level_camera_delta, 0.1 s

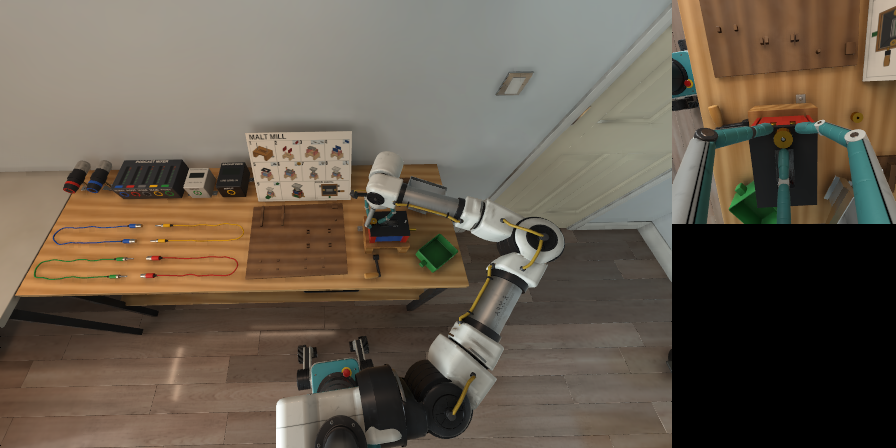R 134 828 452, 0 100 1, 53 0 85, 36, tips 0 -24 199, 21 12 200, -21 12 200. Base. Camera 978, 0 88 47, 100 0 0

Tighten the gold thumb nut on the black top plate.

R500500500500426499501t500500500i500500500m500500500 B500500500
